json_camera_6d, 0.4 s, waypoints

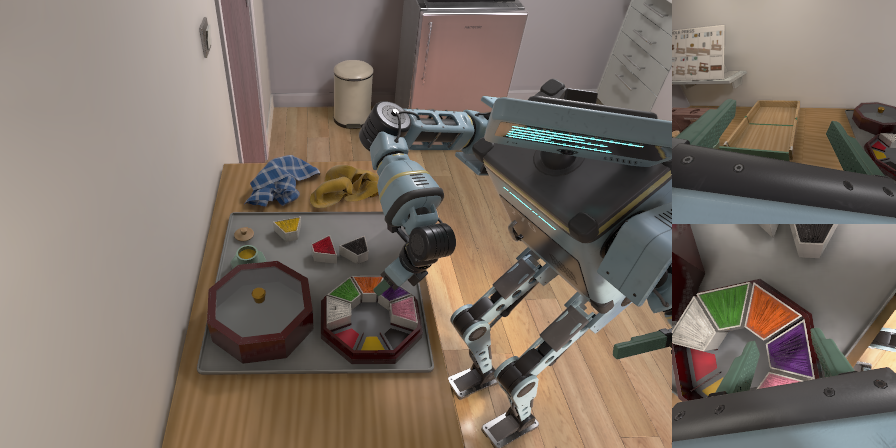R 123 133 1178, -33 47 82, 67 -49 55, 64. L 410 200 649, -97 19 -11, -18 -41 89, 110. Base. Camera 970, 0 -74 -67
{"right": {"position": [0.123, 0.133, 1.178], "rotation": [-0.664, -0.732, 0.153, 0.672, -0.493, 0.552], "gripper": 0.064}, "left": {"position": [0.410, 0.200, 0.649], "rotation": [-0.125, -0.892, -0.434, -0.185, -0.409, 0.893], "gripper": 0.110}, "base": [0.000, 0.000, 0.000]}

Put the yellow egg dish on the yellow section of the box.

{"right": {"position": [0.026, 0.063, 1.233], "rotation": [-0.903, -0.426, 0.050, 0.337, -0.632, 0.698], "gripper": 0.064}, "left": {"position": [0.410, 0.200, 0.649], "rotation": [-0.125, -0.892, -0.434, -0.185, -0.409, 0.894], "gripper": 0.110}, "base": [0.000, 0.000, 0.000]}
